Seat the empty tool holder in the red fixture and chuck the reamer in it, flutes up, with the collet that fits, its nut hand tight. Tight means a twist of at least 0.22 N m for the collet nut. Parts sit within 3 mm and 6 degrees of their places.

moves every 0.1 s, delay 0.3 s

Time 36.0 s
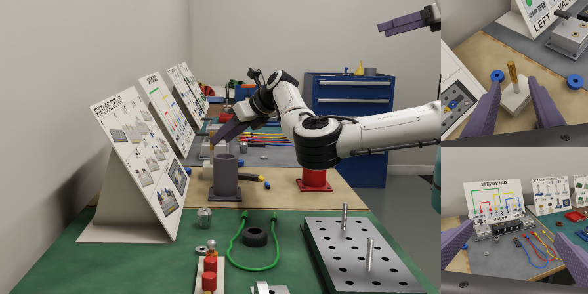C513 R626492611414529543547509588128e731524609 L501569561443562553568500573044e547546452

L488513510500500499500
L487515512
L489513511
L492508508
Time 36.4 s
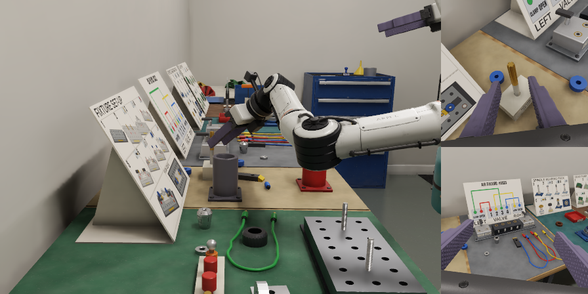C513 R626492611414529543547509588128e731524609 L498572563443563553568500573044e547547454

L496504504
hold
hold
L500500499501500500460
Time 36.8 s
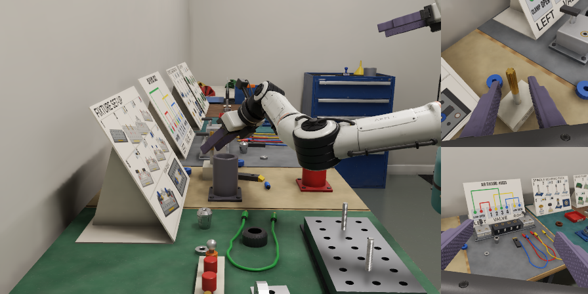C513 R626492611414529543547509588128e731524609 L494577567443563553568500573044e548549459

L500500499501500500460
L500500500500500500460
L500500500500500500460
L500500500500500500480
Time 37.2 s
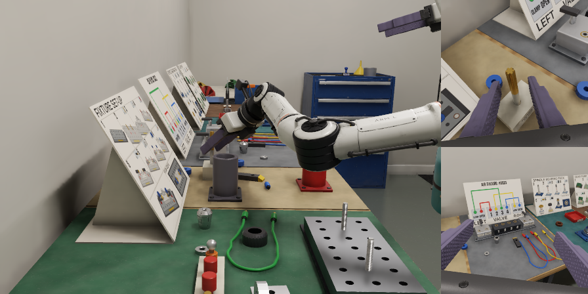C513 R626492611414529543547509588128e731524609 L494577567443562554568499573044e548549459

hold
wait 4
L500492500
L500482500
L500468501
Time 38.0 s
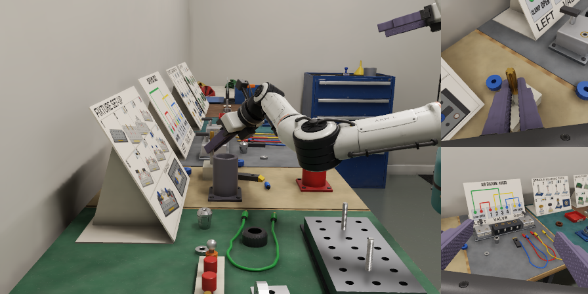C513 R626492611414529543547509588128e731524609 L494577567443562554568499573011e548549459

L500459500
L502453499
L506450498
L516452496500502500500
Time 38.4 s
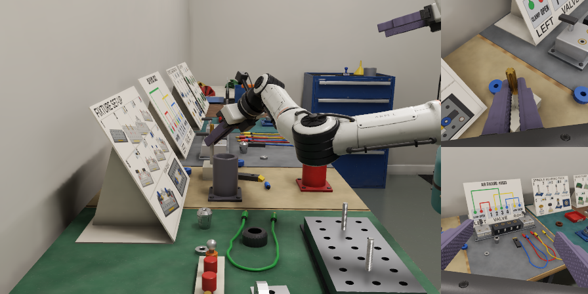C513 R626492611414529543547509588128e731524609 L493569567443562554568499573011e548545460

L527458492500503500500
L535466488500504500500e497483488
L541474487500505500500
L545481486500505500500
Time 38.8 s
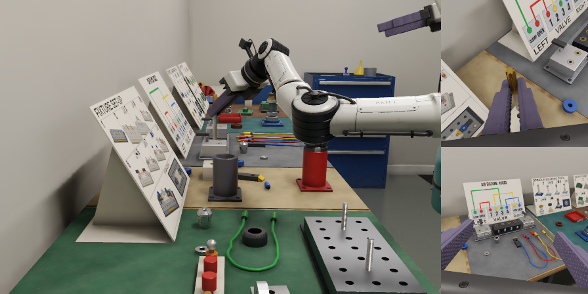C513 R626492611414529543547509588128e731524609 L497548566444563554569499572011e547535461

L547485485500505500500
L548488485499506500500
L549489485499506499500
L549488485500506499500
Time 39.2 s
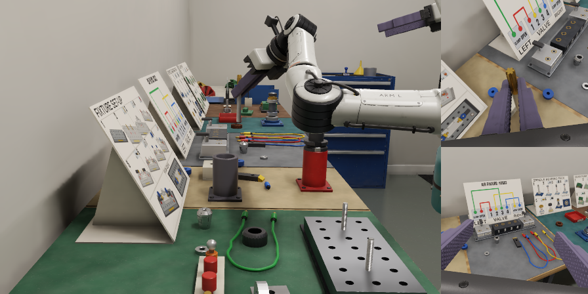C513 R626492611414529543547509588128e731524609 L515536560448562558574499567011e546529455

L549488485500506499500
L549489485499506499500
L548489485499505500500
L545493486500505500500
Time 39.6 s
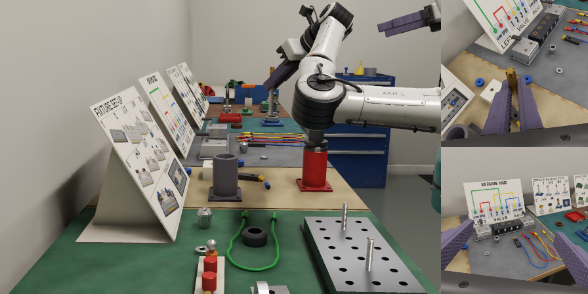C513 R626492611414529543547509588128e731524609 L537530554453562563580500560011e545527451

L539498488500505499500
L523507493
L508513499
L501510501
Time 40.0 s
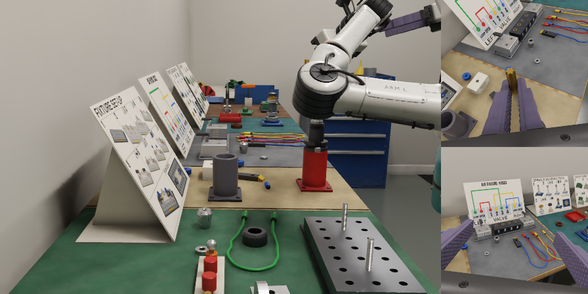C513 R626492611414529543547509588128e731524609 L558525547458562566584500554011e546522452

L500503500
hold
hold
L500503500
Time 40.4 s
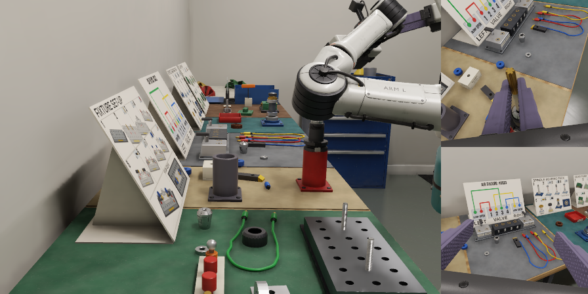C513 R626492611414529543547509588128e731524609 L564529545460563567586500552011e546523452

L500507500500500501500
L500509500
L501511500
L500516500
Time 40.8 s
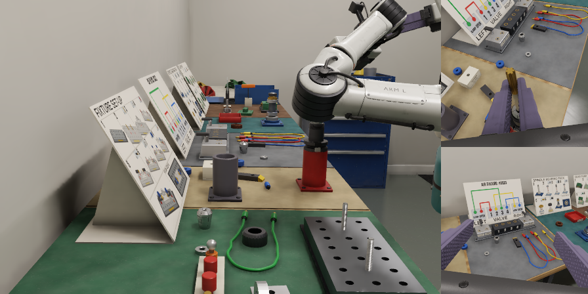C513 R626492611414529543547509588128e731524609 L564530545460563567586500552011e546523452

L500520500
L500520500
L500519500
L500516499
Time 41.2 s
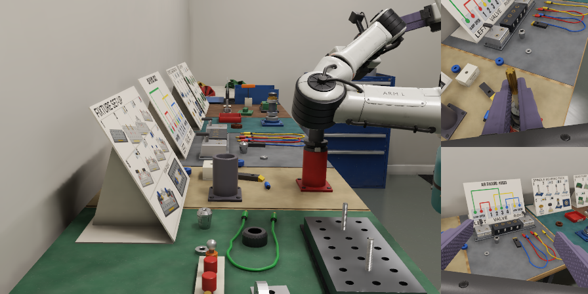C513 R626492611414529543547509588128e731524609 L564536545459562567586500552011e545527451

L500511499
hold
L500501500
hold
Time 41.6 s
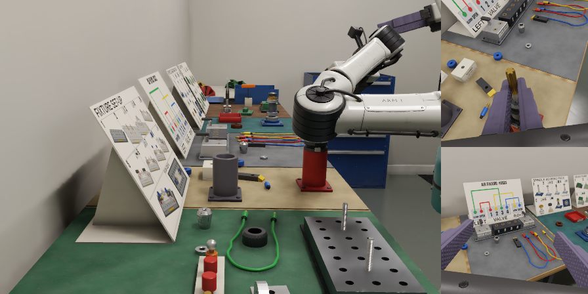C513 R626492611414529543547509588128e731524609 L564544545460562567586500552011e545532449

hold
L500501500500500500529
hold
hold
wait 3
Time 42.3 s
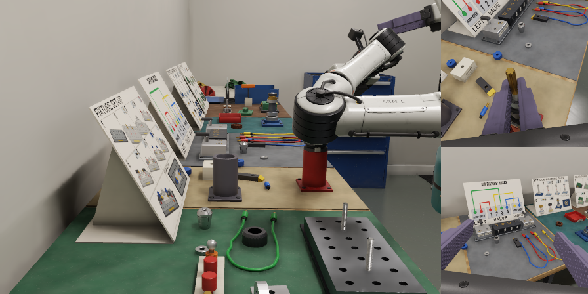C513 R626492611414529543547509588128e731524609 L564545545459562567586500552011e545533449

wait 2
L500491500
L500481500
L501469500
L499461499500500500536
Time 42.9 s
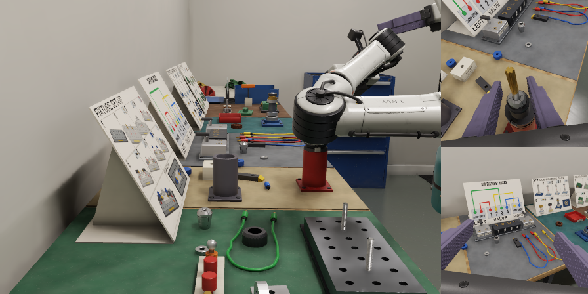C513 R626492611414529543547509588128e731524609 L564545545459562567586500552040e545533449

L495460489500499499500
L489467477499498499500e502478482
L483481464499497500500e503483461
L478494455499496499500e504496448
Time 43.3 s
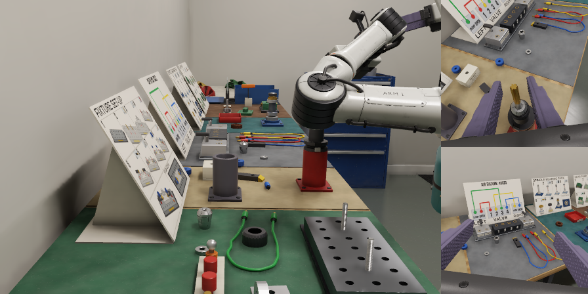C513 R626492611414529543547509588128e731524609 L564532545460562567586500552040e545525451

L477500452499495499500e506506448
L477503452499495499500
L477504452498495499500
L477508453498495499500
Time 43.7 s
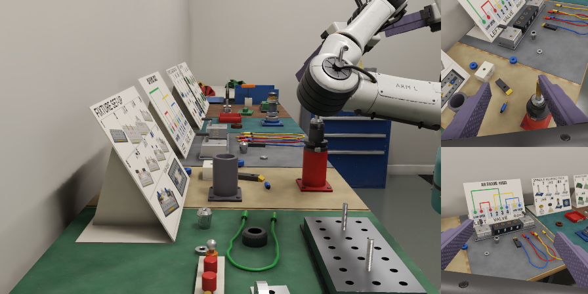C513 R626492611414529543547509588128e731524609 L557523530457564564583500555076e547519436

L478514454498495499500
L479519455498495499500
L479525457499494499500
L481530460499494498500
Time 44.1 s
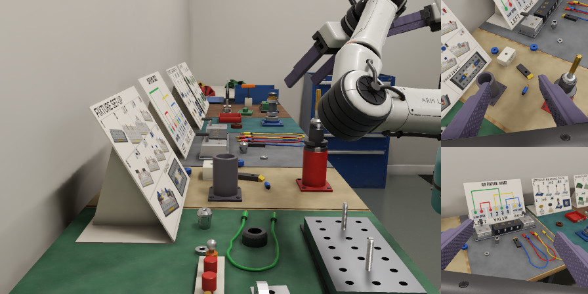C513 R626492611414529543547509588128e731524609 L547525508454565560579499561076e553525413

L483533463498495499500
L484536465498495499500
L484538466499495499500
L484538466499495499500
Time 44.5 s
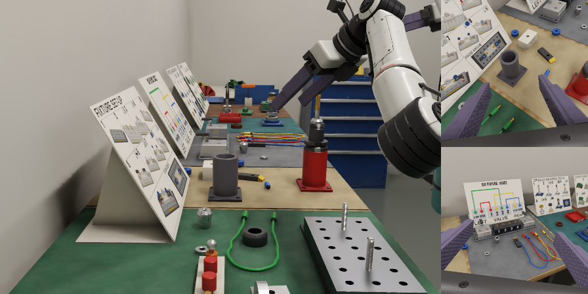C513 R626492611414529543547509588128e731524609 L537536489450567555574499568076e570532389

L484537465499495499500
L484538466499495499500
L484539466498495499500
L485539468498495499500
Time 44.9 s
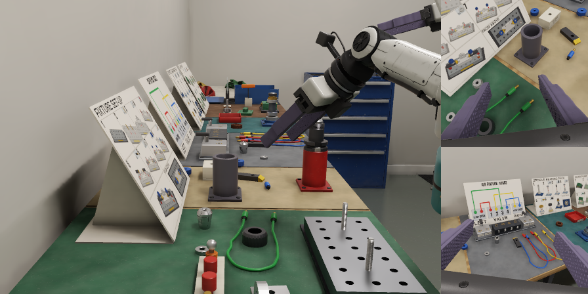C513 R626492611414529543547509588128e731524609 L531550476448569551569499572076e596522374

L487538472499496499500
L490535478499496499500
L495527488
L499519497499498500500
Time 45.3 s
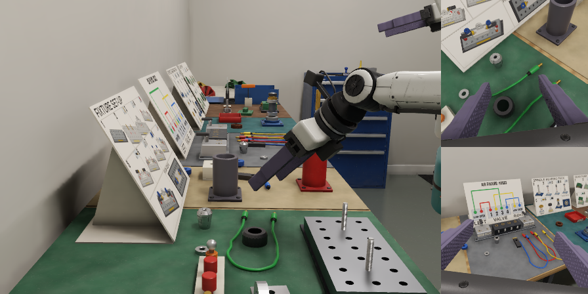C513 R626492611414529543547509588128e731524609 L523570459445571545563500578076e608515371

L500510499
hold
hold
hold
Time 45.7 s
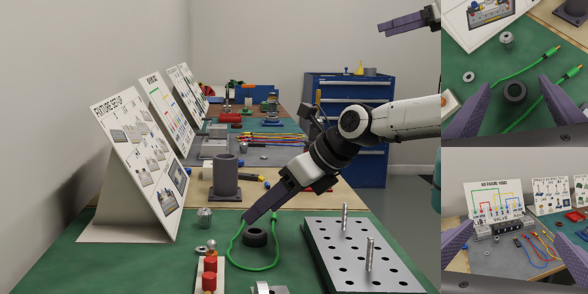C513 R626492611414529543547509588128e731524609 L521582453444572542560500580076e608514372

L498506501
L495513502500499499500
L494518503
L493520503
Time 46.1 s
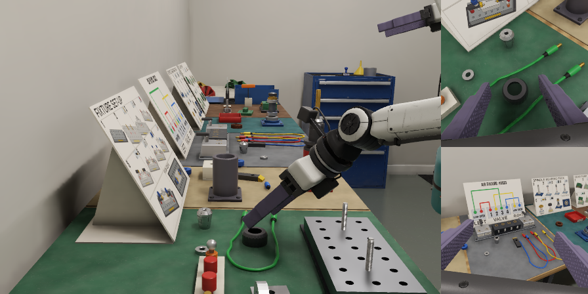C513 R626492611414529543547509588128e731524609 L521583453444572541559500580076e608514372

L494517503
L496511503
L499506502
hold
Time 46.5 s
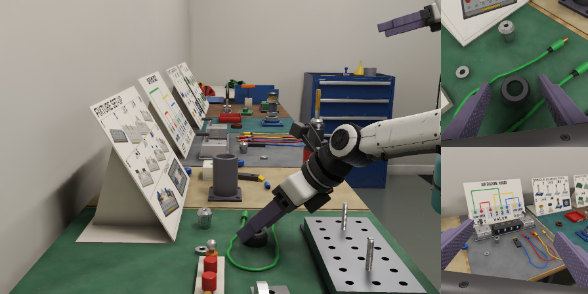C513 R626492611414529543547509588128e731524609 L518591454444572541559500581076e602518372

hold
L500500499500500500460
L500500499500500500460
L500500500500500500460
L500500500500500500460
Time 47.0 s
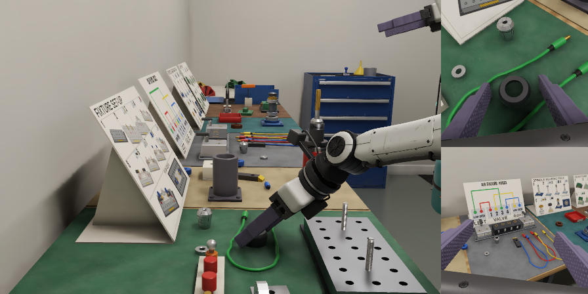C513 R626492611414529543547509588128e731524609 L517594455444572541559500581076e600520373

L500500500500500500460
L500500500500500500490
L500500500500500500490
L500500500500500500490
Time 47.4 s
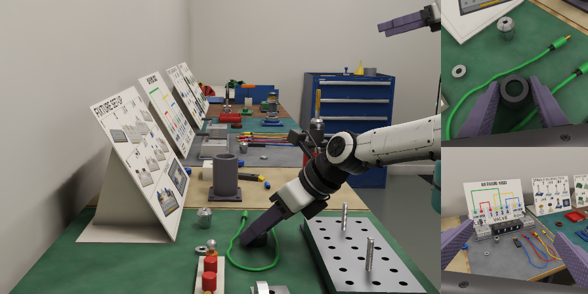C513 R626492611414529543547509588128e731524609 L517594455444572541559500581049e600520373

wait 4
L500491500
L500481500
L500470501
L500460501
L500453501e509499498
L501450503
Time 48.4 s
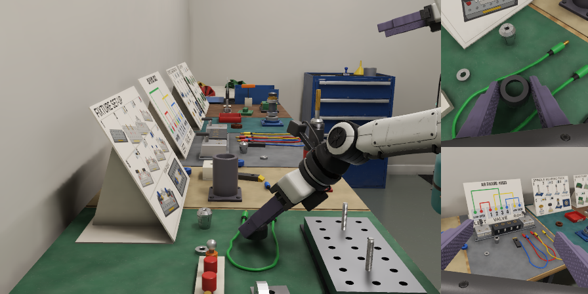C513 R626492611414529543547509588128e731524609 L517588455444572541559500581049e601518372

L505451510500502500500
L509455519500503500500
L513460528500503501500
L516465535501504500500
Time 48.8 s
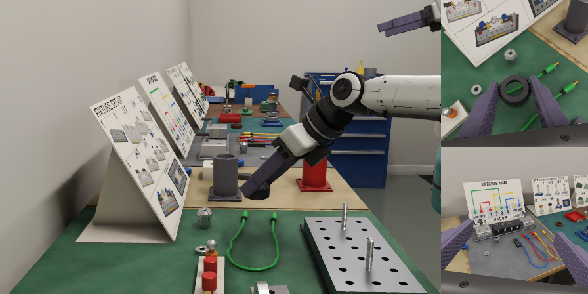C513 R626492611414529543547509588128e731524609 L518567456445572541559500581049e605517372

L519470539501505500500
L520475541500506500500
L521478543500506500500
L521480544501505500500e442518547
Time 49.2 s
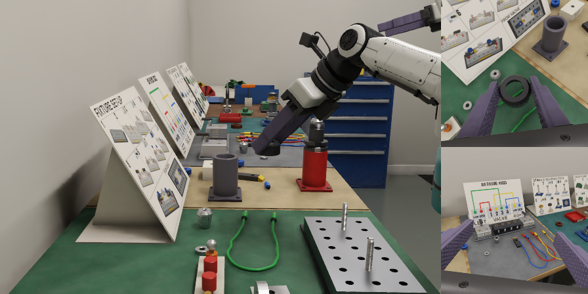C513 R626492611414529543547509588128e731524609 L524550469447573544564500577049e594523374

L522483544501505500500e451505550
L523483545500506500500
L523484545500506500500
L523484545500506500500
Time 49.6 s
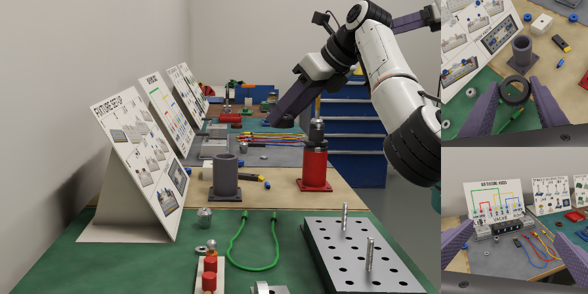C513 R626492611414529543547509588128e731524609 L534541488451572548570500572049e569534390

L524483544501506500500e481477543
L524484544501506500500e487474540
L523484544501506500500e491473539
L522483544501506500500e496470538
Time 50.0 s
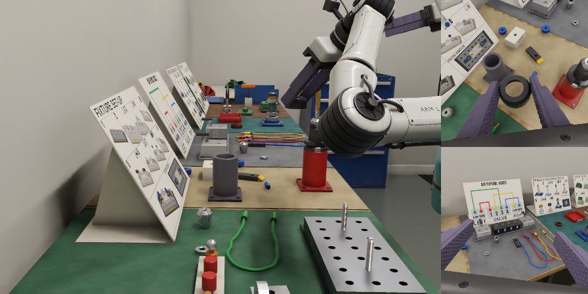C513 R626492611415529543547509588128e731524609 L544533508456573552576500565049e552531415

L523483544501506500500
L523484543501507500500
L521488540501506501500
L519494535501505501500
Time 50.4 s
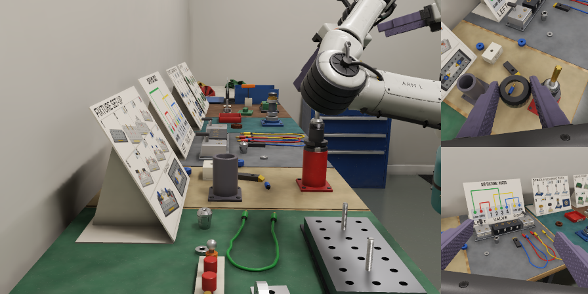C513 R626492611414529543547509588128e731524609 L554526528460573556581500558049e547517433

L511503521
L504511507
L500509500
hold
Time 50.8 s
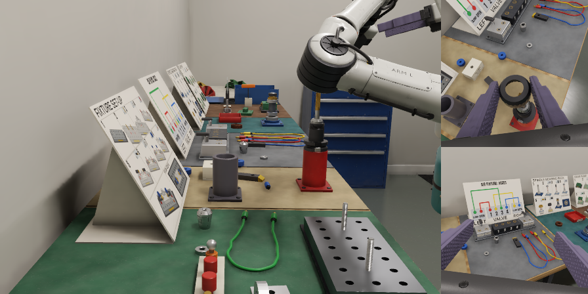C513 R626492611415529543547509588128e731524609 L563523545464572559586500552049e548510451

hold
hold
L501506499500500499500
L502513499
L501521499
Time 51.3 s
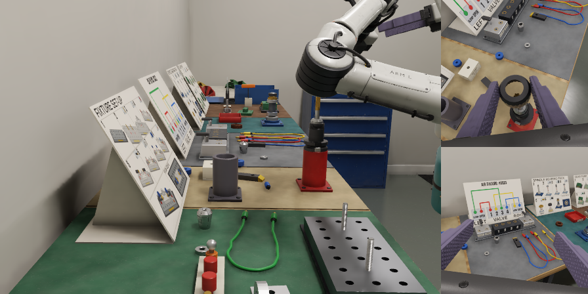C513 R626492611414529543547509588128e731524609 L563526545464572560586500551049e548512452

L501526500
L501529500
L500530500499500500500
L500528500
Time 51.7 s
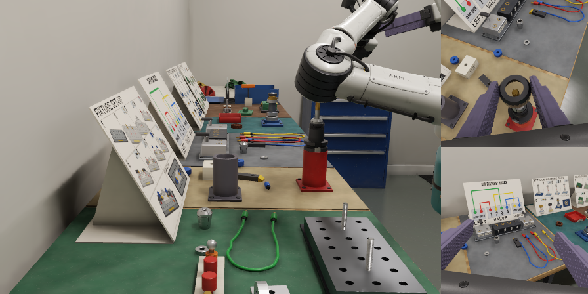C513 R626492611414529543547509588128e731524609 L564531545465572560586499551049e547515451

L500525499
L501518499
L501511500
L500508500
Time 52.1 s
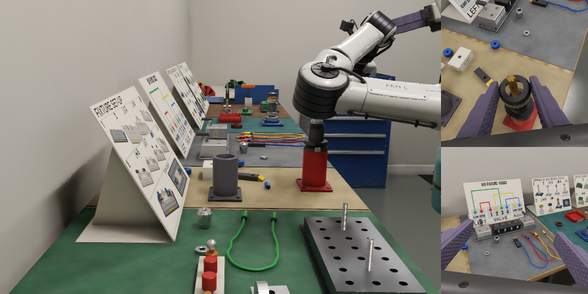C513 R626492611414529543547509588128e731524609 L564544545465573559586500552049e546523449

L500507500
L500504500
hold
hold
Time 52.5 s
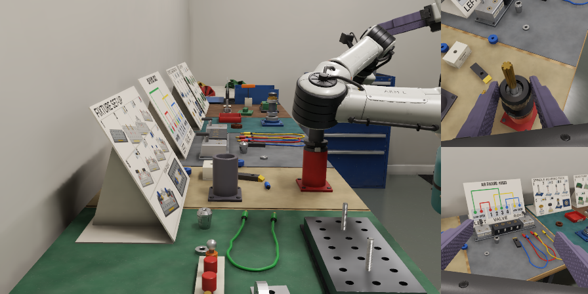C513 R626492611414529543547509588128e731524609 L564551545465573559586500551049e545527448

L500501500500500500519
hold
hold
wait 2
L500500500
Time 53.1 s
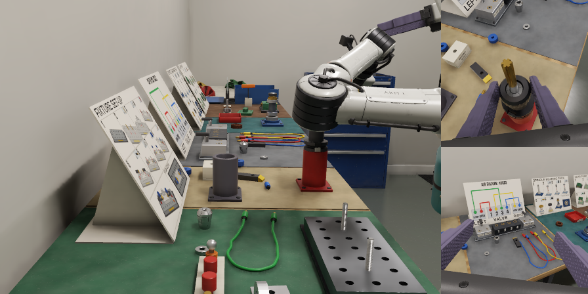C513 R626492611414529543547509588128e731524609 L564551545465573559586500551049e545527448

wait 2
L500499500498498498500
L499499500495495496500
L500500500491492495500
L500501499489490493500
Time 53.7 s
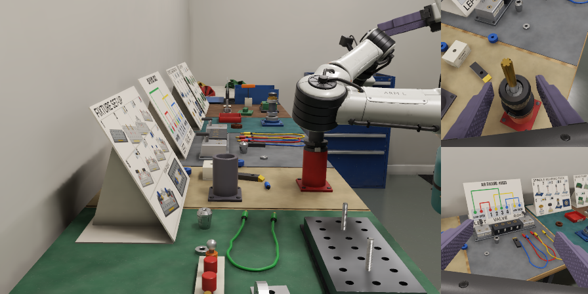C513 R626492611414529543547509588128e731524609 L564552545465573559586500551068e545527448

L500501498489489491500e506479521
L500502498489489491500e506475515
L501501498490489491500e508473514
L501501499490489490500e508477513
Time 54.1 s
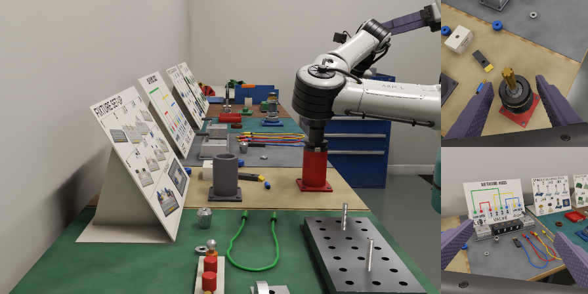C513 R626492611414529543547509588128e731524609 L564552545465582546579500561068e546523456

L501501499491489490500e508481512
L501501499491489489500e508482510
L501501499492489489500e508484510
L501501499492489489500e507487509
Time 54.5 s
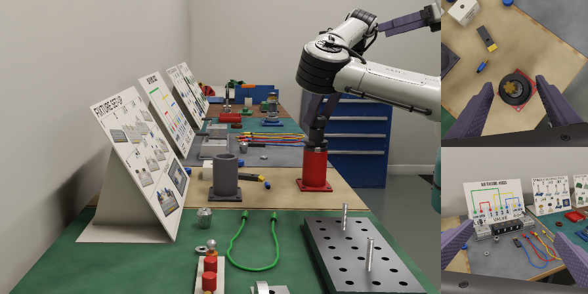C513 R626492611414529543547509588128e731524609 L564552544472592526567500574068e549512463

L501501499493489489500
L502501499494490489500e504496509
L501501499495492490500e504495506
L501500500497491493495
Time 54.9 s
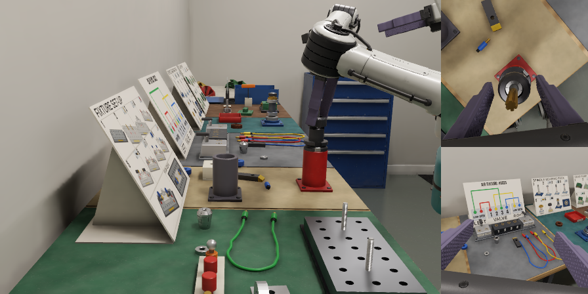C513 R626492611414529543547509588128e731524609 L565553543486599509553500585068e553505467

L500500500499477496500
L500501500499462499500
L500500500499455500500e504489498
L500500500500454500500
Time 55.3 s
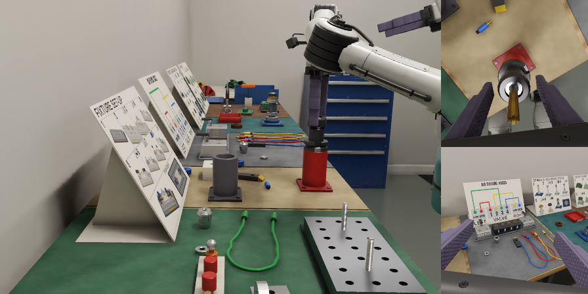C513 R626492611414529543547509588128e731524609 L565553543500600501540499592068e554503471

L500500500500454500500
L500500500500455500500
L500500500500455500500
L500499499499457500500
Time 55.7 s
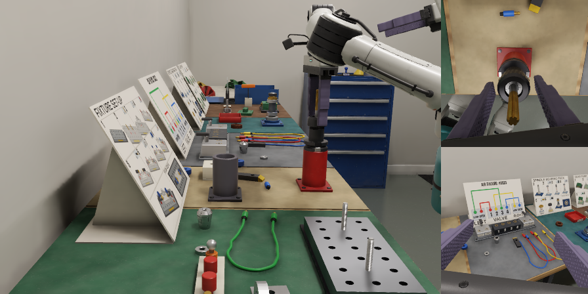C513 R626492611414529543547509588128e731524609 L565553543501600500477500597063e556500470

L500500500499474500500
L500500501500492500500
L500500500
L500500499500500500460
